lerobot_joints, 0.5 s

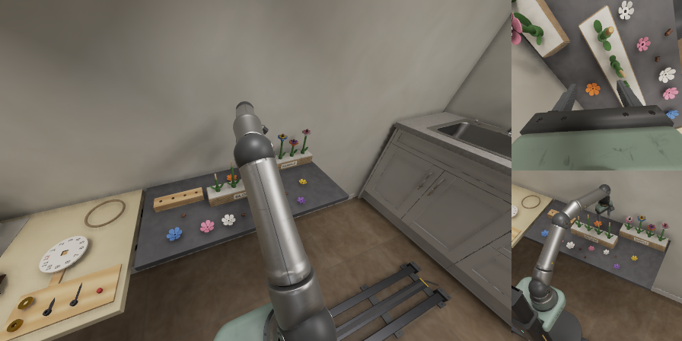R joints -3 45 -22 57 16 80 99, 684 -85 187, 0 0 -100, -91 41 0, 75. Torso joints 443. Base. Camera 12 120 665, 73 -27 -63, -35 -94 0
{"j1.pos": -3.2, "j2.pos": 45.3, "j3.pos": -22.3, "j4.pos": 57.1, "j5.pos": 15.8, "j6.pos": 80.4, "j7.pos": 98.8, "grip.pos": 68, "t1.pos": 442.6, "forward.pos": 0.0, "left.pos": 0.0, "turn_left.pos": 0.0}

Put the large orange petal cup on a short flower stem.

{"j1.pos": -5.9, "j2.pos": 58.3, "j3.pos": -19.1, "j4.pos": 46.8, "j5.pos": 16.8, "j6.pos": 76.9, "j7.pos": 99.3, "grip.pos": 70, "t1.pos": 442.8, "forward.pos": 0.0, "left.pos": 0.2, "turn_left.pos": 0.0}
